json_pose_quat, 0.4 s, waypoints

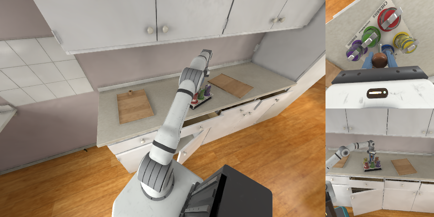R 170 -712 152, -1 0 -100, 82 58 0, 36. Base. Head -55 46. Camera -31 84 655, 40 -57 -72, -82 -57 0
{"arm": {"position": [0.170, -0.712, 0.152], "rotation": [0.004, -0.459, -0.889, -0.001], "gripper": 0.036}, "base": [0.000, 0.000, 0.000], "head": [-0.960, 0.803]}

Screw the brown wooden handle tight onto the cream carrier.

{"arm": {"position": [0.171, -0.712, 0.152], "rotation": [0.004, -0.544, -0.839, -0.002], "gripper": 0.026}}
